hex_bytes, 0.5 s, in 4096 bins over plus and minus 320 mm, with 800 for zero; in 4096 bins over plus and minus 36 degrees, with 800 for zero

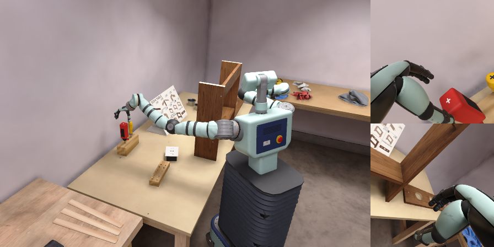R 640 769 1835, -12 97 23, -45 -26 85, 50, tips 12 8 104, 18 70 105, 3 70 106. L -382 807 1533, -13 99 4, 95 14 -26, 72, tips 12 3 104, 18 -82 105, 3 -82 106. Base. Camera 1787, 2 47 88, 100 -4 0

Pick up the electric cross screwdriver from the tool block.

80080080080080080060A8008008008008008008008008007FC80B8568137F381D1B6800800800800800800800800800800800800
